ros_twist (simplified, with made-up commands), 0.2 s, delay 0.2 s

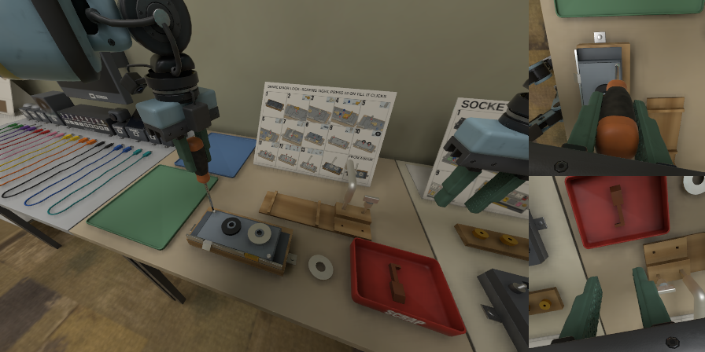R 393 -322 208, 0 0 -100, 34 94 0, 32. L 515 111 216, 0 0 -100, 81 -58 1, 29. Base. Camera 224 -4 418, 76 -4 -65, -5 -100 0

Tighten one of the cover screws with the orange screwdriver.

right_twist: {linear: {x: 0.000, y: 0.000, z: 0.000}, angular: {x: 0.00, y: 0.00, z: 0.00}}
right_gripper: {position: 0.032}
left_twist: {linear: {x: 0.000, y: 0.001, z: -0.011}, angular: {x: -0.04, y: -0.01, z: 1.28}}
left_gripper: {position: 0.000}
cmd_vel: {linear: {x: 0.000, y: 0.000}, angular: {z: 0.00}}
